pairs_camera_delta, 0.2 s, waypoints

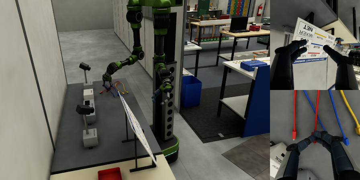R -267 -12 2043, 3 91 42, 99 2 -11, 0, tips 0 -6 143, 12 4 144, -12 9 147. L 156 80 1396, -51 80 -32, 76 25 -60, 44, tips 0 31 145, 12 -30 146, -12 -30 147. Base. Camera 899, -3 -91 -42

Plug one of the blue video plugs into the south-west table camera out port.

R: position x=+23 y=-1 z=+2 rotation rx=-0.4 ry=-10.3 rz=-4.9 thumb thumb_x=+0 thumb_y=+7 thumb_z=-2 index index_x=+0 index_y=-2 index_z=-1 middle middle_x=+0 middle_y=-8 middle_z=-4 | L: grip=+1 thumb thumb_x=+0 thumb_y=+0 thumb_z=+0 index index_x=+0 index_y=+0 index_z=+0 middle middle_x=+0 middle_y=+0 middle_z=+0 | base forward=+0 left=+0 turn_left=+0.0
